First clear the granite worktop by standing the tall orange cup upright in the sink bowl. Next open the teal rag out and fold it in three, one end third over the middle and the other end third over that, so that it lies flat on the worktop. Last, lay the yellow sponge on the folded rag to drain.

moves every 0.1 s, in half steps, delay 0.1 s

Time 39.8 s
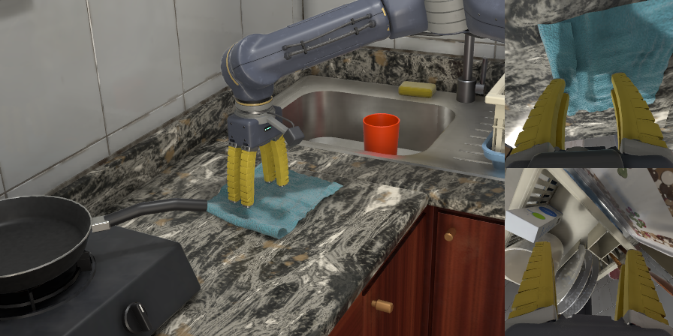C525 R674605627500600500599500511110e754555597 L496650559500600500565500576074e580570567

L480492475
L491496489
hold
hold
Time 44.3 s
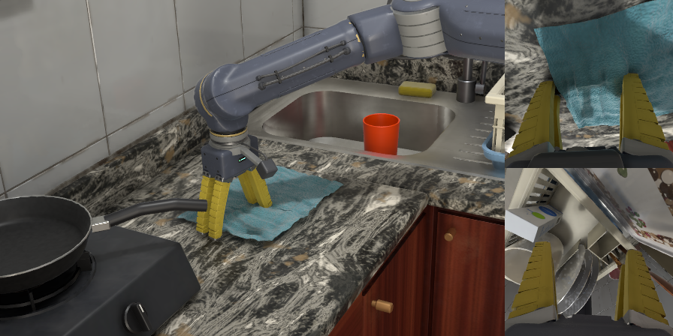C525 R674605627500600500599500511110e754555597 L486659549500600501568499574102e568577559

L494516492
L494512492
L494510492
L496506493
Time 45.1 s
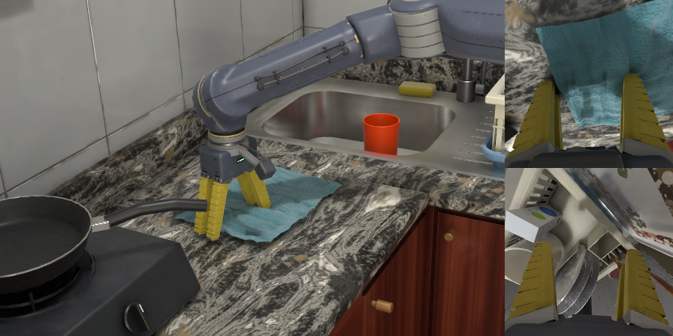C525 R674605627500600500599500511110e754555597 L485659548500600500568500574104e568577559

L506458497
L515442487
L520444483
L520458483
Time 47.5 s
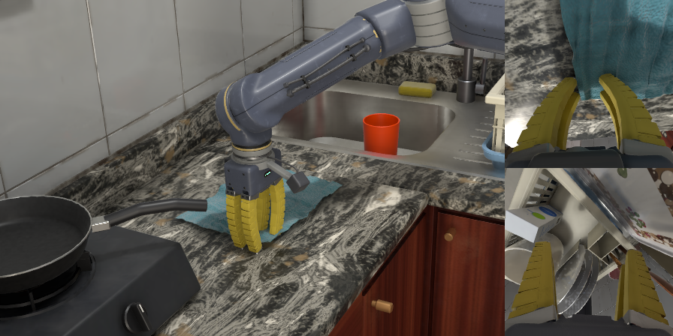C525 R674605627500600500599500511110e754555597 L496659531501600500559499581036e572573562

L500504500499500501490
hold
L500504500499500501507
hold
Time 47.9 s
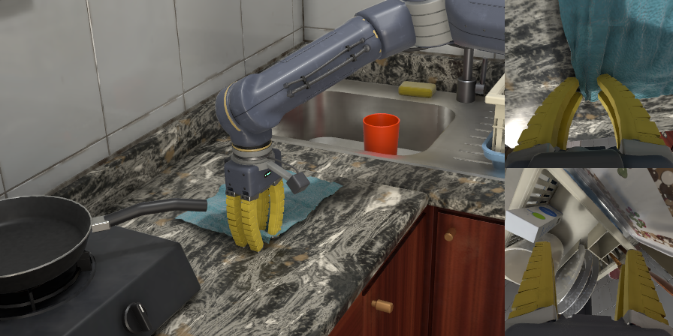C525 R674605627500600500599500511110e754555597 L496659531500600501558499581026e572573562

hold
L499504496499500499490
L496508493499500499490
L490508487500500500490
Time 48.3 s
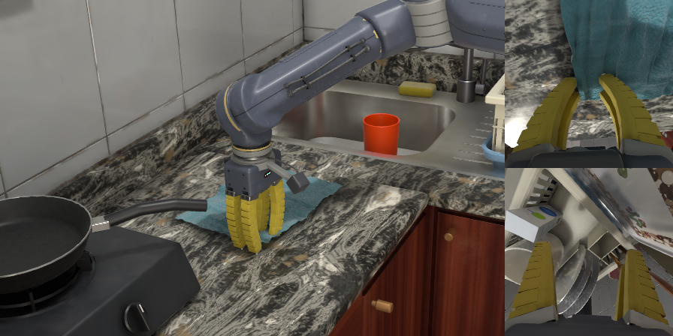C525 R674605627500600500599500511110e754555597 L496659531501600500558499581035e571573562

L490508485499500501490
L491506486499500501490
L494506489499500501490
L496506493500500500490
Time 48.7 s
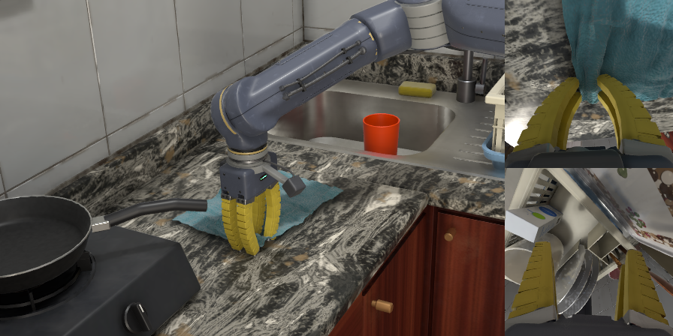C525 R674605627500600500599500511110e754555597 L494659529500600500558500581026e569574561

L497506497499500499490
L499504499499500499490
L500504500499500501493
L500504500499500501493
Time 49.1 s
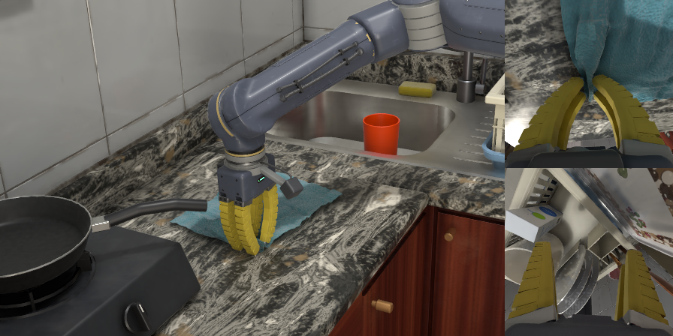C525 R674605627500600500599500511110e754555597 L493659528501600500558499581012e568574560

hold
hold
hold
hold
L500500500
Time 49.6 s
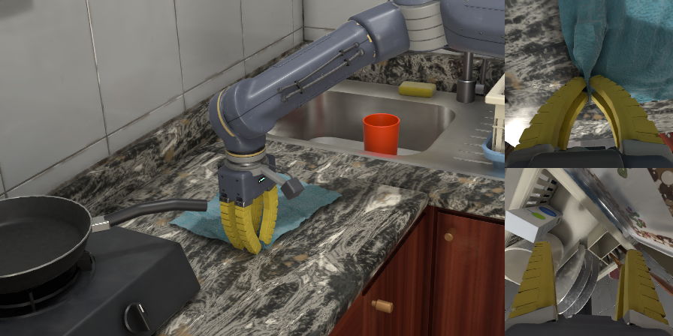C525 R674605627500600500599500511110e754555597 L493659528501600500558500581003e569574560

L500498500
L501492501497502503500
L501488504494502506500
L504482507490502507500
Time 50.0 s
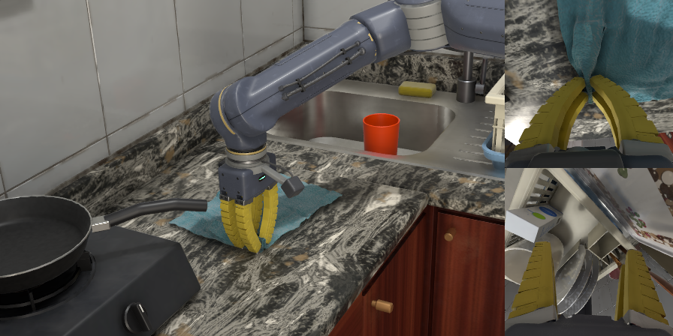C525 R674605627500600500599500511110e754555597 L494658528499600499559502581003e569574561

L504480507489502509500
L504482507490502507500
L504488504493500504500
L501494501
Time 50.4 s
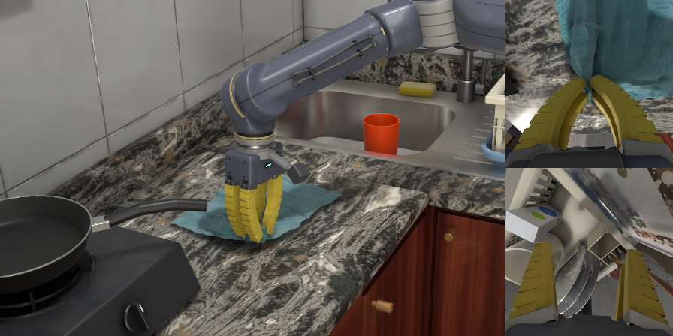C525 R674605627500600500599500511110e754555597 L495655529494599492559510580003e576575565

L500498500499500501500
hold
hold
Le500492500
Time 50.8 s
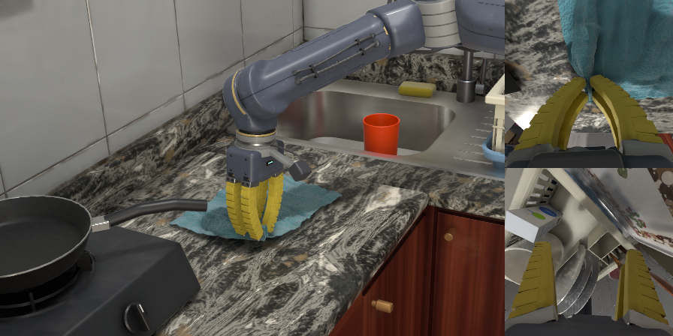C525 R674605628500600500599500511110e754555597 L495654529493599491559512580003e577576566

Le493464496
Le484438490
Le479424485
Le477424481
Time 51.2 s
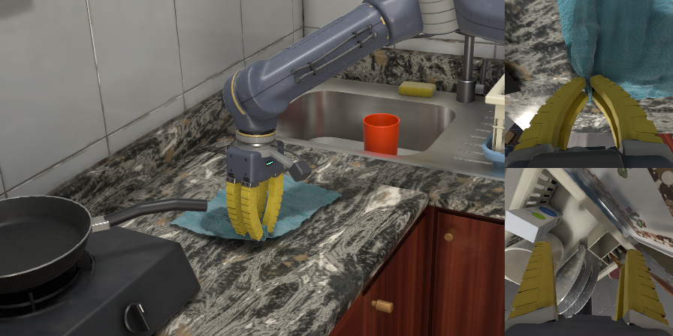C525 R674605627500600500599500511110e754555597 L495654529493599491559511580003e575569565

Le477428475
Le475432471
Le474434466
Le473438465
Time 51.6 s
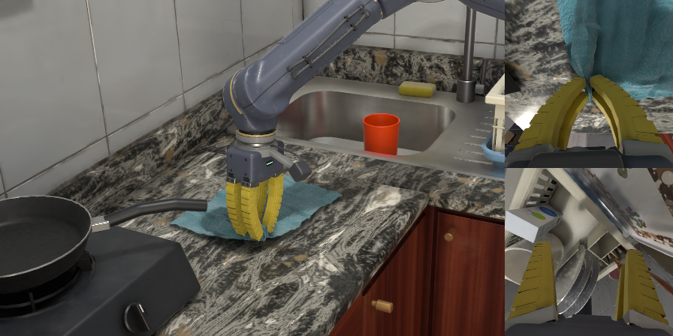C525 R674605627500600500599500511110e754555597 L495654529493599491559511580003e570553559

Le473444462
Le474450461
hold
hold
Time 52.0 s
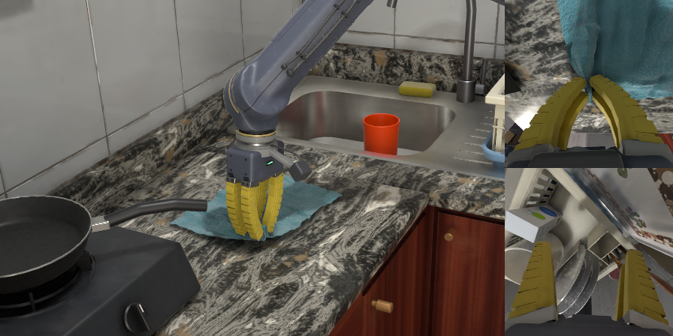C525 R674605627500600500599500511110e754555597 L495654529493599491559512580003e564541551

hold
hold
hold
L504490504494500503500e513494510
L509482508490502507500e530496524
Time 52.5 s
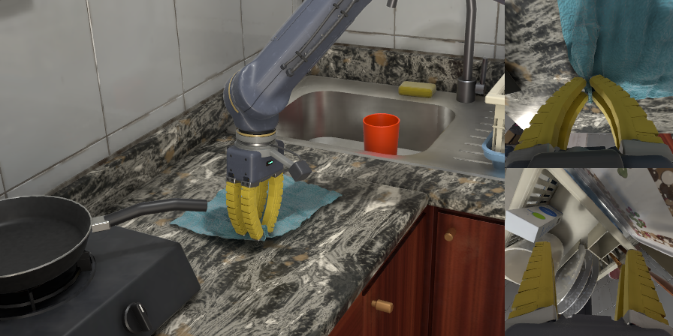C525 R674605627500600500599500511110e754555597 L495654529493599491559512580003e564541551

L513480515486502512500
L516482515480502514500
L520484522473502519500
L522486527471504522500
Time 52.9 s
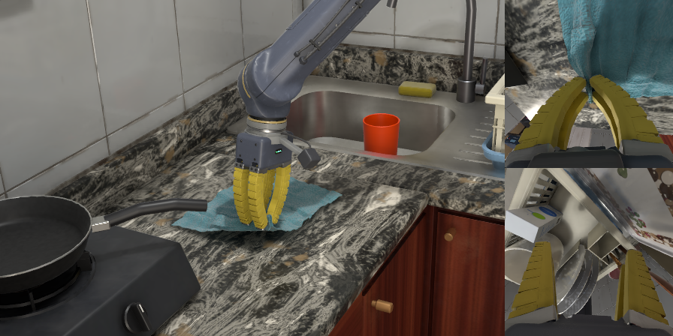C525 R674605627500600500599500511110e754555597 L497650532485597481559524577003e573542559

L526494531471504522500
L529500531472504523500
L532508533472504523500
L530516535472504523500
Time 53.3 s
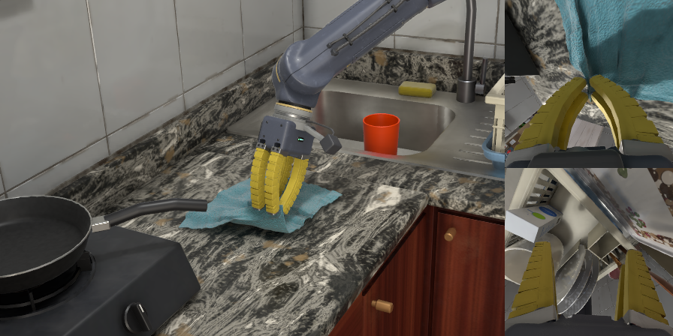C525 R674605627500600500599500511110e754555597 L502648538470588463555548568003e595556574

L527524532475504520500
L523526528478502517500e571592513
L517522520485502513500
L512516514489502509500
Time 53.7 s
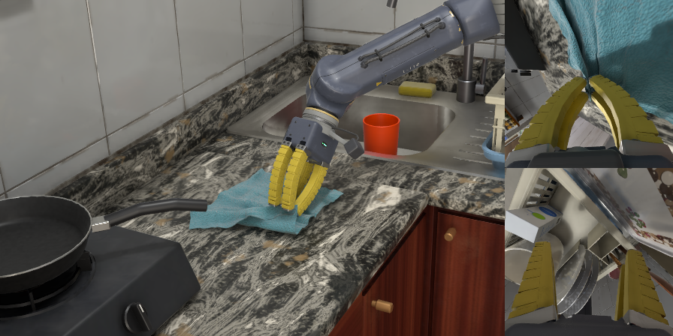C525 R674605628500600500599500511110e754555597 L508653545457574448548567556003e614577580

L506510506
L501504501499500501500
hold
hold
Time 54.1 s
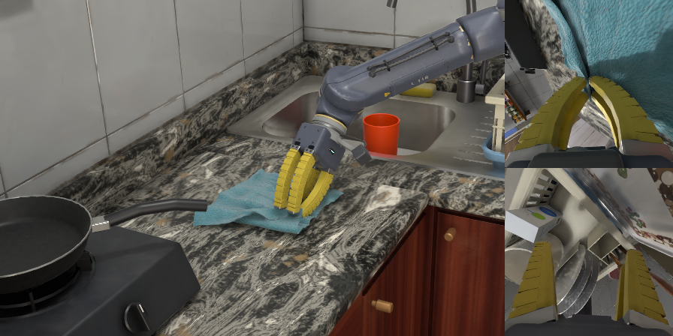C525 R674605628500600500599500511110e754555597 L510655546453569445545572552003e618584580

L500498500500500500513
hold
L500500500
hold
hold
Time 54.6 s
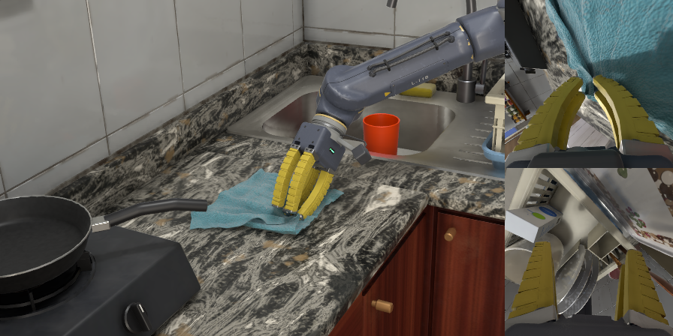C525 R674605627500600500599500511110e754555597 L510655546453569445545572553018e618584580

hold
L501500501
L509492511
L519482521
L523470525507496496500
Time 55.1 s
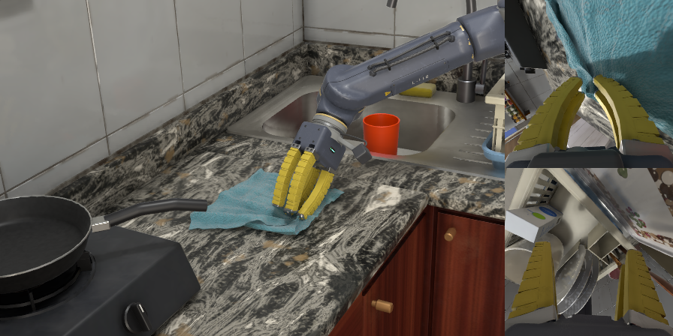C525 R674605627500600500599500511110e754555597 L510654547453569445545572553018e619584580

L516464521515490493500
L497468511522484488500
L480478500527480487500
L463486495529480487500e412426482
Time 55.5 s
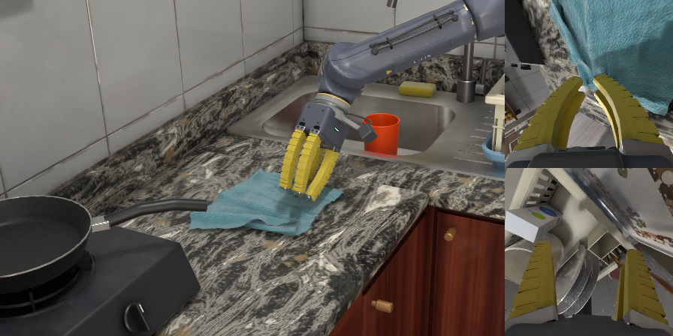C525 R674605627500600500599500511110e754555597 L514648551458575449545566560018e618574581

L453492491531480485500
L452496492531480485500
L450498491531480485500
L452496492531480485500
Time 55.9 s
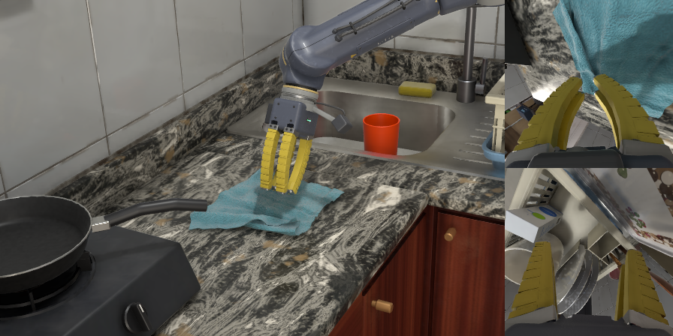C525 R674605627500600500599500511110e754555597 L504646550475589463540545580018e599560576

L450496491531480485500
L450496491529482487500e406460442
L452496492529482487500
L456496494527482487500
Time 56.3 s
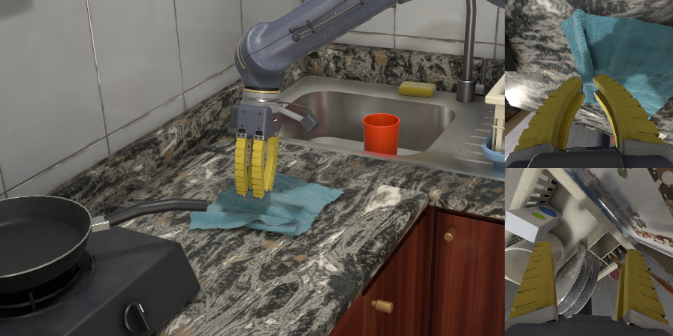C525 R674605628500600500599500511110e754555597 L494645548489597480530522593018e579552565

L462496494525484488500
L472496495520488491500
L480498495513492496500
L490500499507496498500
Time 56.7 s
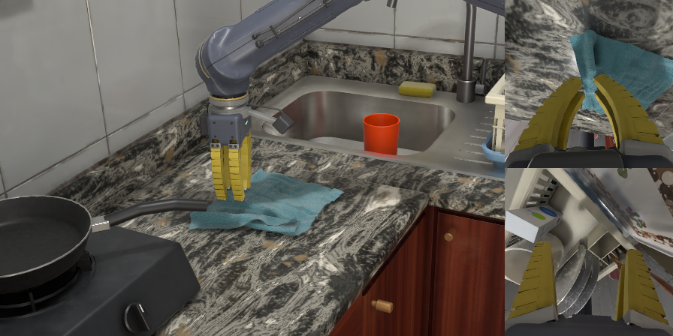C525 R674605627500600500599500511110e754555597 L486644547499600497520503598018e564548554

L497500500
L500500500500500500500
L500500500
L497502500500500500519
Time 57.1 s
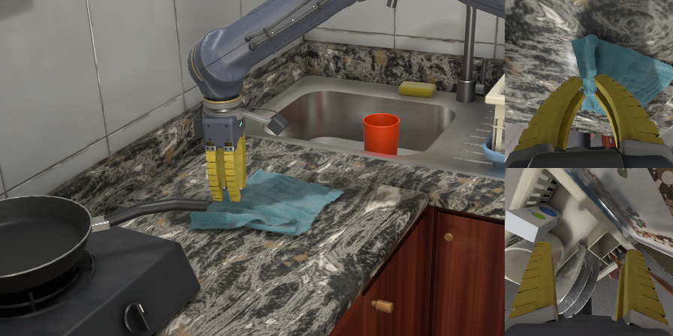C525 R674605627500600500599500511110e754555597 L485644547500600500518500598018e562548552

L486508497500496500500
L470518496500492500500
L450530494500486500500
L442538494500484500500e451560464
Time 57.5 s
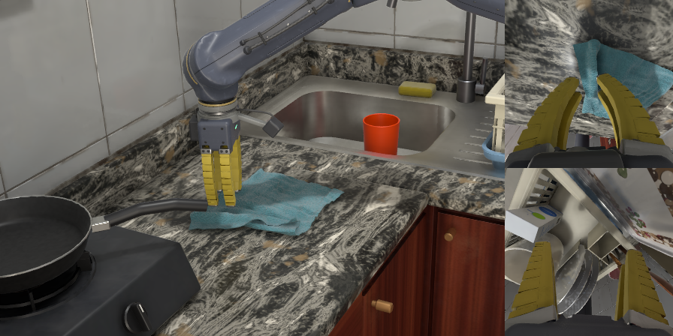C525 R674605628500600500599500511110e754555597 L481646546500600500516500599035e560552551

L453544494500488500500e460554467
L473544496501494501500
L489540500
L494534500501498501500
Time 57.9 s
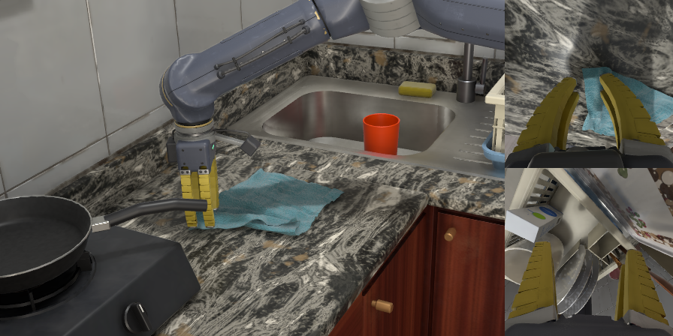C525 R674605627500600500599500511110e754555597 L472654545501600499507500600038e552563544

L500520500
L500508500
hold
hold
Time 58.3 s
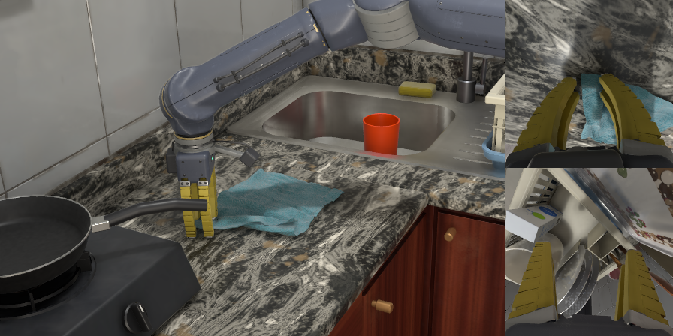C525 R674605627500600500599500511110e754555597 L472658545500600501506499600037e551567544

L500506497497500500462
L500506492
L500506486
L498508479
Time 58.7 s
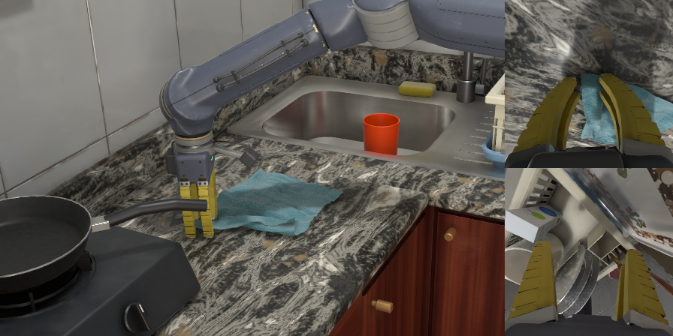C525 R674605627500600500599500511110e754555597 L472658545500600500506500600037e551567544

L500508477
L500504483
L498502490
L500504494
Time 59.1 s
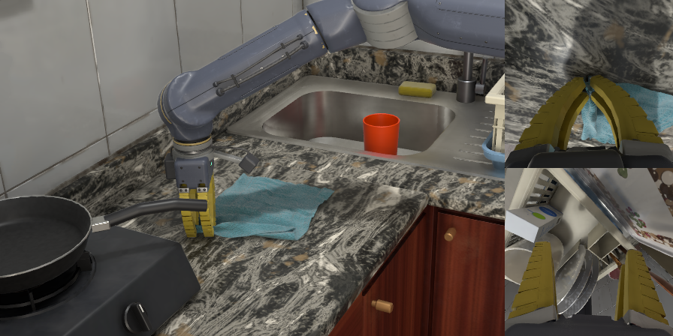C525 R674605627500600500599500511110e754555597 L471659541500600500506500600002e551566543

hold
hold
hold
L501496501496502501500
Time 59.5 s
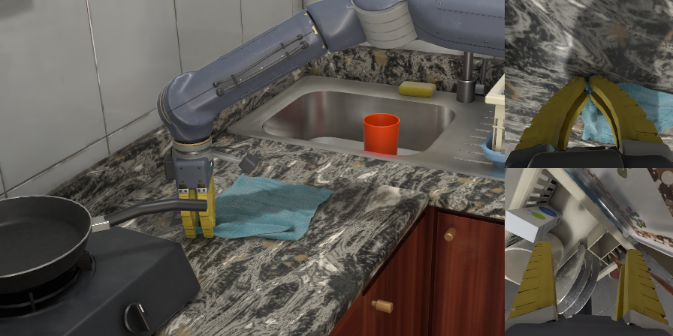C525 R674605627500600500599500511110e754555597 L471659541500600500506500600001e551566543

L503488506490506502500
L504474513482510502500
L506464517476512502500
L507464521473512505500
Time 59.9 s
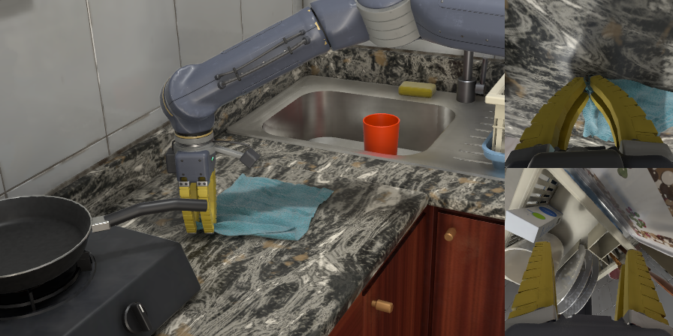C525 R674605627500600500599500511110e754555597 L472656542499600493510507599001e553567546

L509470522469514506500
L510476527466516506500
L509482528466516506500
L510488530468514508500
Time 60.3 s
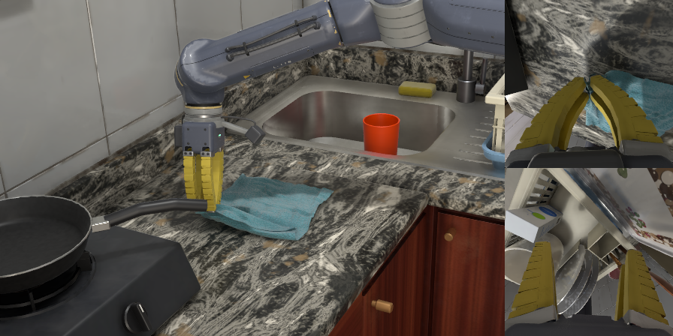C525 R674605627500600500599500511110e754555597 L473650546495597475518526595001e560570553

L510494530469514509500
L513500532468516510500
L512506534468516510500
L512512537469514512500
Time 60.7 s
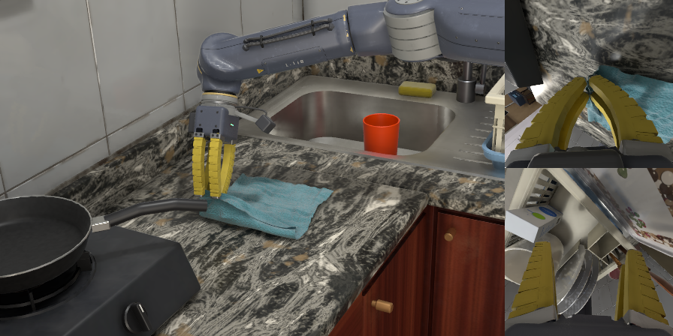C525 R674605628500600500599500511110e754555597 L476648553484586452526551582001e566579558

L512518534470514510500
L513522532473514510500
L512524528476512510500
L507520521483508509500
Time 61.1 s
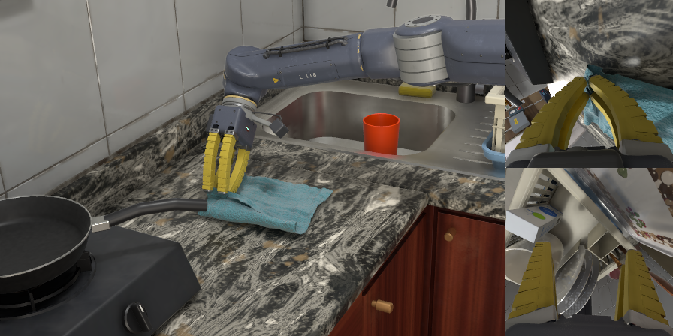C525 R674605627500600500599500511110e754555597 L478651560473574438529568568001e570591559

L504514513489506506500
L503508506
hold
L499500501
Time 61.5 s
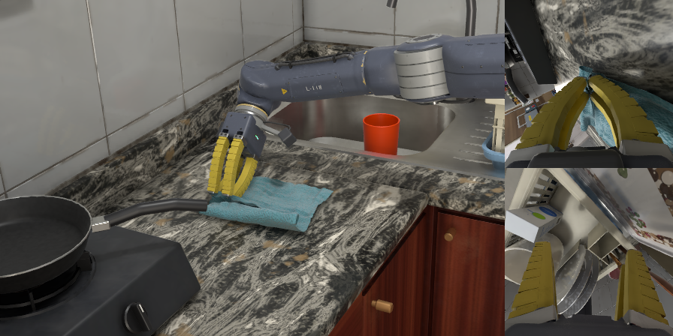C525 R674605627500600500599500511110e754555597 L480655564465564432529577557001e570597557

hold
hold
hold
hold
hold
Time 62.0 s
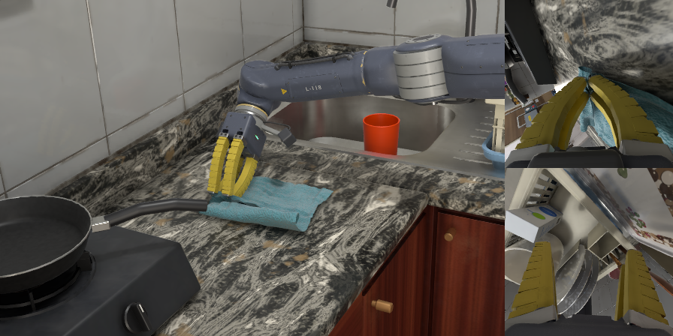C525 R674605627500600500599500511110e754555597 L480655564465564432529576558001e570596557

L500500500500500500517
hold
hold
hold
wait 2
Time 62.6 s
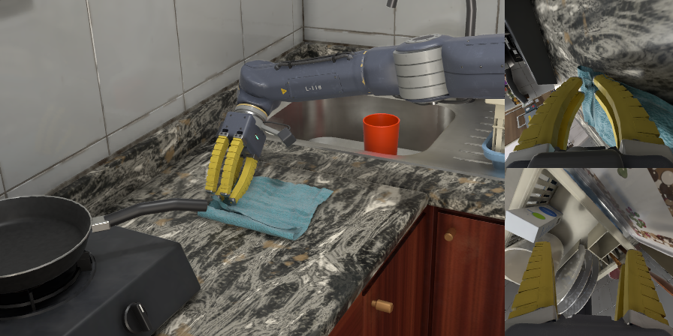C525 R674605627500600500599500511110e754555597 L480654564465564432529577558017e570596557

hold
hold
L501500501
L507492513
L512484522
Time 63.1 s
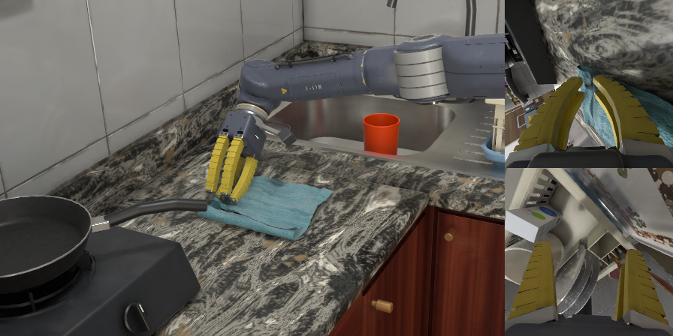C525 R674605627500600500599500511110e754555597 L480654564465564432529576558017e570596557

L515472528507500496500
L513466524514500491500e522452527
L514466511522500488500
L515474496528500485500
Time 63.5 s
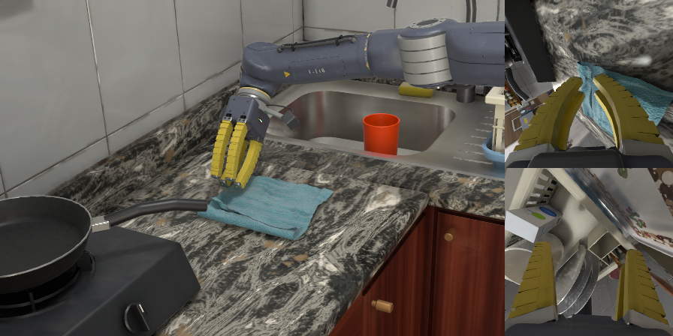C525 R674605627500600500599500511110e754555597 L483648569468571437532571563018e572591560

L522482480532500484500
L526490470532500484500
L529494467532500484500
L529494467531500483500
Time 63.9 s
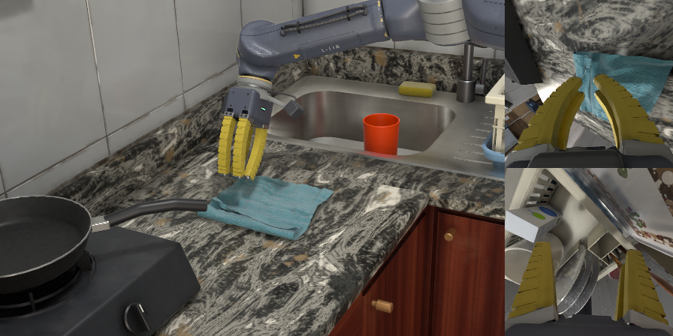C525 R674605628500600500599500511110e754555597 L488645565477586455539550577018e581575568

L531494466531498483500e496412493
L529494467531498483500e484410482
L528494466531500483500
L526494467531500483500
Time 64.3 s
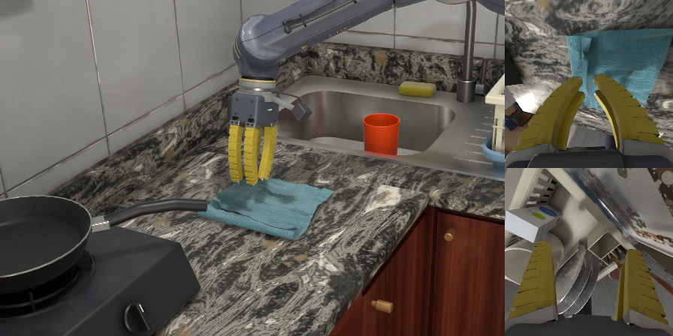C525 R674605628500600500599500511110e754555597 L493644559487596474543529585018e581557567

L526494470528500485500
L522494474524500487500
L517494483518500490500
L510498490510500493500
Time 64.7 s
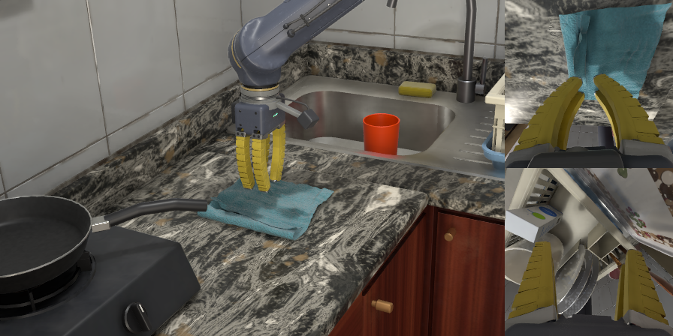C525 R674605628500600500599500511110e754555597 L499643552498600497545504589018e575541560

L506500494504500496500
hold
hold
hold
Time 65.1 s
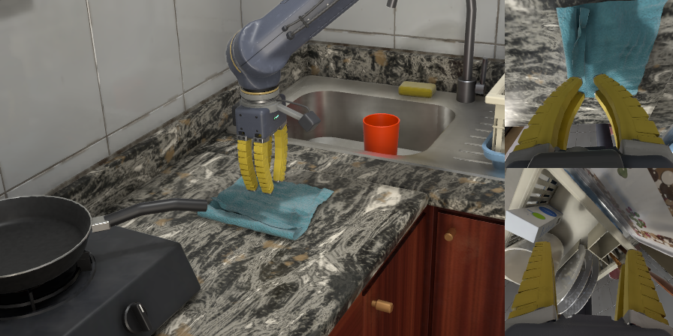C525 R674605627500600500599500511110e754555597 L500643551501600500546500589018e573538557

L490510493500502500496
L479522485503506500500
L467536476504510499500e453518468
L464546474506512497500e444524463
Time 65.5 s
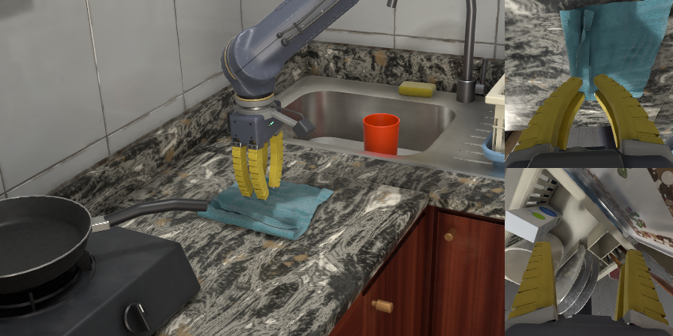C525 R674605627500600500599500511110e754555597 L497646549501600501548499588015e570540556

L471550481504508499500e454532472
L483550489503504500500
L494544494
L499534499
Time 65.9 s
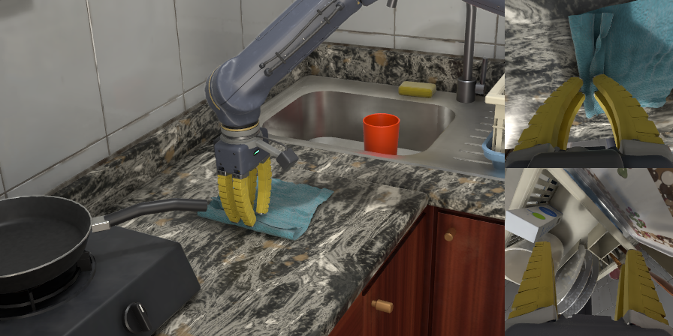C525 R674605628500600500599500511110e754555597 L492656545503600503553496585015e561546550

L500520500500500500497
hold
hold
hold
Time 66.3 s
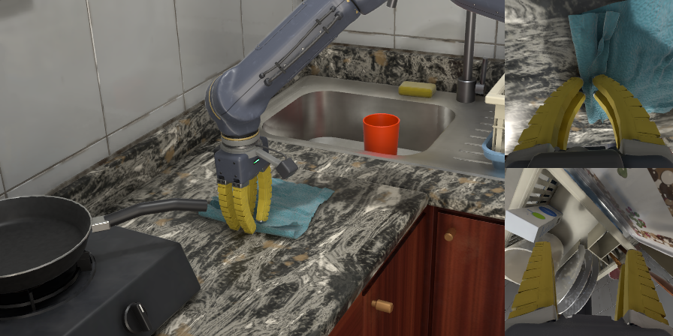C525 R674605627500600500599500511110e754555597 L492659545503600503553496585014e560549550

L500506497
hold
hold
L500506497499500501540
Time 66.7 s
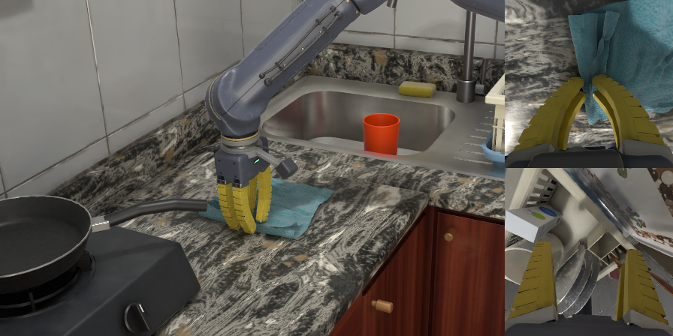C525 R674605627500600500599500511110e754555597 L492659545503600504553496585013e560549550

L500506497499500501540
L501506499500500500540
L501506499499500499540
L501508499497500500540
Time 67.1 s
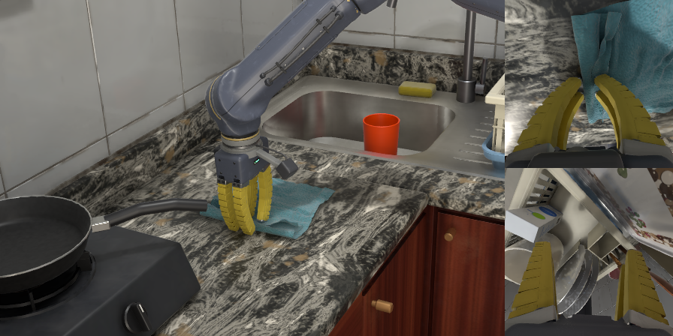C525 R674605627500600500599500511110e754555597 L492659545502600504553496585020e560549550

L499508496499498501540
L497510494499498501528
hold
hold
